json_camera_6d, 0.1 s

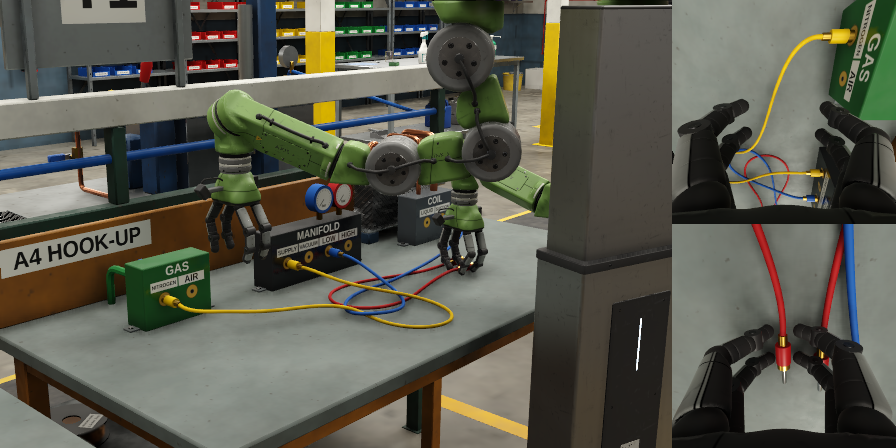R 291 97 2021, 0 97 25, -61 -20 77, 21, tips 18 -18 147, 18 18 147, -18 19 147, -18 -19 146. L -185 47 1647, 1 97 25, -70 -17 69, 79, tips 18 48 147, 18 -47 147, -18 -48 147, -18 48 147. Base. Camera 609, 0 -97 -25
{"right": {"position": [0.291, 0.097, 2.021], "rotation": [-0.795, 0.151, -0.588, -0.607, -0.202, 0.769], "gripper": 0.021, "thumb": [0.018, -0.018, 0.147], "index": [0.018, 0.018, 0.147], "middle": [-0.018, 0.019, 0.147], "ring": [-0.018, -0.019, 0.146]}, "left": {"position": [-0.185, 0.047, 1.647], "rotation": [-0.711, 0.178, -0.680, -0.703, -0.171, 0.690], "gripper": 0.079, "thumb": [0.018, 0.048, 0.147], "index": [0.018, -0.047, 0.147], "middle": [-0.018, -0.048, 0.147], "ring": [-0.018, 0.048, 0.147]}, "base": [0.000, 0.000, 0.000]}

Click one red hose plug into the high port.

{"right": {"position": [0.292, 0.100, 2.021], "rotation": [-0.795, 0.150, -0.588, -0.607, -0.198, 0.770], "gripper": 0.012, "thumb": [0.018, -0.014, 0.147], "index": [0.018, 0.014, 0.147], "middle": [-0.018, 0.014, 0.147], "ring": [-0.018, -0.015, 0.146]}, "left": {"position": [-0.185, 0.047, 1.648], "rotation": [-0.711, 0.178, -0.680, -0.703, -0.171, 0.690], "gripper": 0.079, "thumb": [0.018, 0.048, 0.147], "index": [0.018, -0.048, 0.147], "middle": [-0.018, -0.048, 0.147], "ring": [-0.018, 0.048, 0.147]}, "base": [0.000, 0.000, 0.000]}
